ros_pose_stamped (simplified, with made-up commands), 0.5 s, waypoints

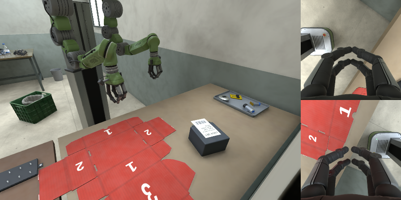R 471 -239 121, 11 0 -99, -99 0 -11, 5, tips 18 -12 146, 18 9 146, -18 9 146, -18 -9 146. L 472 169 120, 10 0 -99, 99 -1 10, 0, tips 18 9 145, 18 -4 144, -18 -6 145, -18 6 145. Base. Camera 944 -704 488, -44 75 -50, 86 51 1
right_pose: {position: {x: 0.4711, y: -0.2392, z: 0.1215}, orientation: {x: -0.706, y: 0.706, z: -0.037, w: 0.038}}
right_gripper: {position: 0.0049}
right_thumb: {thumb_x: 0.0184, thumb_y: -0.0124, thumb_z: 0.1462}
right_index: {index_x: 0.0184, index_y: 0.0086, index_z: 0.1457}
right_middle: {middle_x: -0.0184, middle_y: 0.0089, middle_z: 0.1460}
right_ring: {ring_x: -0.0184, ring_y: -0.0088, ring_z: 0.1460}
left_pose: {position: {x: 0.4717, y: 0.1695, z: 0.1203}, orientation: {x: 0.708, y: 0.704, z: 0.038, w: 0.036}}
left_gripper: {position: 0.0000}
left_thumb: {thumb_x: 0.0184, thumb_y: 0.0089, thumb_z: 0.1450}
left_index: {index_x: 0.0184, index_y: -0.0044, index_z: 0.1441}
left_middle: {middle_x: -0.0184, middle_y: -0.0062, middle_z: 0.1450}
left_ring: {ring_x: -0.0184, ring_y: 0.0062, ring_z: 0.1450}
base: {forward: 0.0000, left: 0.0000, turn_left: 0.000}

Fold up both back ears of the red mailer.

right_pose: {position: {x: 0.4688, y: -0.2368, z: 0.1234}, orientation: {x: -0.706, y: 0.706, z: -0.038, w: 0.038}}
right_gripper: {position: 0.0046}
right_thumb: {thumb_x: 0.0184, thumb_y: -0.0109, thumb_z: 0.1469}
right_index: {index_x: 0.0184, index_y: 0.0105, index_z: 0.1464}
right_middle: {middle_x: -0.0184, middle_y: 0.0104, middle_z: 0.1462}
right_ring: {ring_x: -0.0184, ring_y: -0.0105, ring_z: 0.1465}
left_pose: {position: {x: 0.4692, y: 0.1720, z: 0.1210}, orientation: {x: 0.708, y: 0.704, z: 0.037, w: 0.037}}
left_gripper: {position: 0.0053}
left_thumb: {thumb_x: 0.0184, thumb_y: 0.0111, thumb_z: 0.1464}
left_index: {index_x: 0.0184, index_y: -0.0104, index_z: 0.1466}
left_middle: {middle_x: -0.0184, middle_y: -0.0109, middle_z: 0.1465}
left_ring: {ring_x: -0.0184, ring_y: 0.0109, ring_z: 0.1465}
base: {forward: 0.0192, left: -0.0164, turn_left: -0.035}
